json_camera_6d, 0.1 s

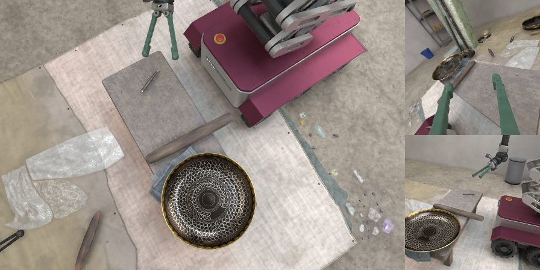R -142 -267 934, -10 96 25, -93 -17 32, 96. Camera 1023, 0 -25 -97
{"arm": {"position": [-0.142, -0.267, 0.934], "rotation": [-0.348, 0.203, -0.915, -0.933, -0.175, 0.315], "gripper": 0.096}}

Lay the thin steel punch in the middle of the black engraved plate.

{"arm": {"position": [-0.153, -0.264, 0.958], "rotation": [-0.375, 0.315, -0.872, -0.915, -0.276, 0.295], "gripper": 0.096}}
